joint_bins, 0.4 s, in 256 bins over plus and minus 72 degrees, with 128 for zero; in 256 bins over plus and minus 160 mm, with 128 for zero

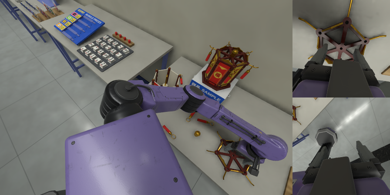R joints 133 100 76 126 -8 -160 100, 330 -420 354, 0 0 -100, 0 -100 0, 94. L joints 63 6 98 62 -86 -99 116, 535 -16 31, 0 0 -100, 48 -88 0, 85. Torso joints 810. Base. Head 69 57. Camera 75 65 712, 19 50 -84, 93 -36 0

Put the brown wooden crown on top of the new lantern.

128 128 128 128 128 128 128 255 126 127 128 124 126 131 125 121 128 128 128 128 128 128
